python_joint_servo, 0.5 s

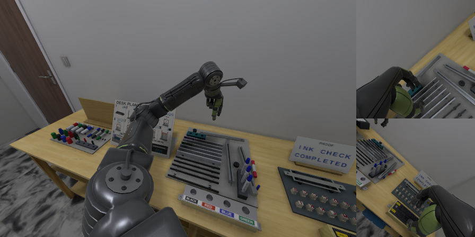R joints 87 45 -51 97 89 -90 5, 502 -175 368, 0 0 -100, 70 71 0, 36, tips 15 21 124, 24 72 125, 6 73 125, -10 40 66, -22 39 60. L joints 67 65 -36 101 60 -103 50, 490 418 303, -6 -11 -99, -86 -49 10, 36, tips 15 -22 124, 24 -72 125, 6 -72 125, -10 -40 66, -21 -39 59. Torso joints 408. Base. Head 58 33. Camera 70 77 617, 44 71 -54, 85 -53 0
right.servo_j([1.523, 0.786, -0.894, 1.685, 1.548, -1.566, 0.087])
right.gripper.move(0.036)
right.move_thumb(0.015, 0.021, 0.124)
right.move_index(0.024, 0.072, 0.125)
right.move_middle(0.006, 0.073, 0.125)
right.move_ring(-0.010, 0.040, 0.066)
right.move_little(-0.022, 0.039, 0.060)
left.servo_j([1.170, 1.137, -0.625, 1.757, 1.052, -1.793, 0.877])
left.gripper.move(0.036)
left.move_thumb(0.015, -0.022, 0.124)
left.move_index(0.024, -0.072, 0.125)
left.move_middle(0.006, -0.072, 0.125)
left.move_ring(-0.010, -0.040, 0.066)
left.move_little(-0.021, -0.039, 0.059)
torso.move(0.408)
base.move(0.000, 0.000, 0.000)
head.move(1.013, 0.574)

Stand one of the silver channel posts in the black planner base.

right.move_thumb(0.015, 0.022, 0.124)
right.move_index(0.024, 0.073, 0.125)
right.move_middle(0.006, 0.072, 0.125)
right.move_little(-0.021, 0.039, 0.060)
left.servo_j([1.153, 1.064, -0.664, 1.485, 0.878, -1.911, 1.241])
left.move_index(0.024, -0.073, 0.125)
left.move_ring(-0.010, -0.040, 0.067)
